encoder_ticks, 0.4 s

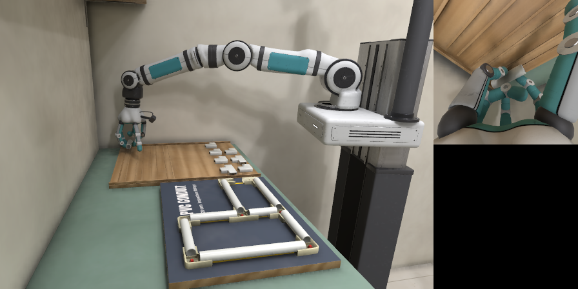R joints 8 74 35 2 66 -21, 819 -100 44, 8 2 -100, 97 22 8, 28, tips 0 -8 145, 111 -36 130, 16 24 146, -17 23 145, 20 6 93. Torso joints 728. Base. Camera 468 1035 387, 1 -96 -28, -100 -2 3
2140,2891,2448,2068,2804,1804,28,0,-8,145,111,-36,130,16,24,146,-17,23,145,20,6,93,728,0,0,2048

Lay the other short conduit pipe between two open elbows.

2103,2708,2735,2034,2700,1968,18,0,0,141,112,-37,129,23,24,148,-21,26,149,20,6,93,728,0,0,2048
